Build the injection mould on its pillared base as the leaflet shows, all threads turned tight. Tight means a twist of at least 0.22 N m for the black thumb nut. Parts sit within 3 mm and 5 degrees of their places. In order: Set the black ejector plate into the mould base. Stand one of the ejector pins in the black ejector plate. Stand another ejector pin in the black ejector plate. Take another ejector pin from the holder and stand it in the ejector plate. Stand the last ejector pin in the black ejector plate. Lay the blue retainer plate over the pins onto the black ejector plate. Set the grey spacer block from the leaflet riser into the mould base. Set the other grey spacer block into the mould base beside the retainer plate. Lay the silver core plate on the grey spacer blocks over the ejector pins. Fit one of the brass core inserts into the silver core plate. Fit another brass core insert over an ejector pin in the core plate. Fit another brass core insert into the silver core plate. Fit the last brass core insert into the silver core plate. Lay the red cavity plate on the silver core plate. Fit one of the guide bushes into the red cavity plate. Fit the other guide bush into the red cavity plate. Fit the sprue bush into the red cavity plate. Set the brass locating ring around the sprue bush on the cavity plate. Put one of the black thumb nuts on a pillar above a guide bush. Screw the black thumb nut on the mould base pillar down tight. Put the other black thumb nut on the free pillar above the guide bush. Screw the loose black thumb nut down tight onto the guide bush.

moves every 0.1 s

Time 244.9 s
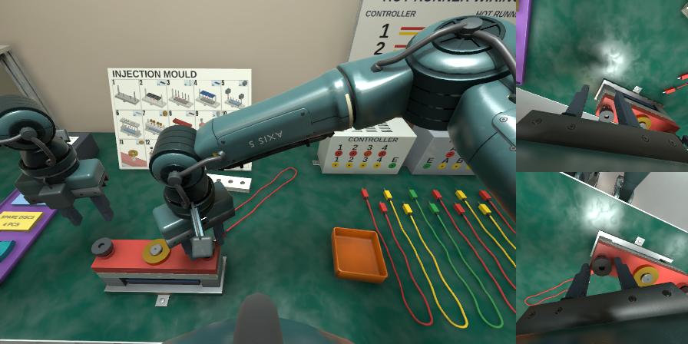C543 R475602308499600500422499437044e547523310 L420598323500600500598500519047e372529267 E500543

R500500499499440500500
R500500499499440500500
R500500500500440500500
R500500500500440500500
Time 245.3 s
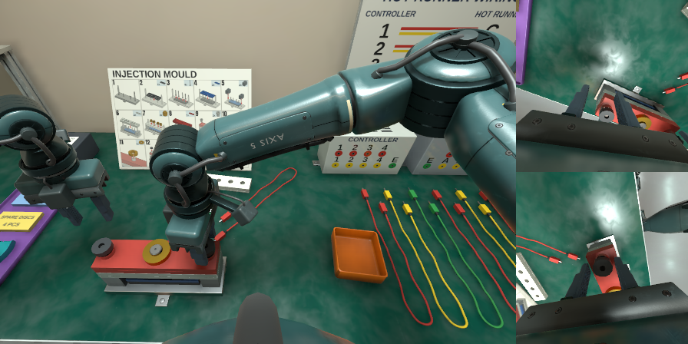C543 R475602308499600500498500400044e548526310 L420598323500600500598500519047e371529267 E500543

R500500500500440500500
R500500500500440500500
R500501500500440500500
R500501500500440499500
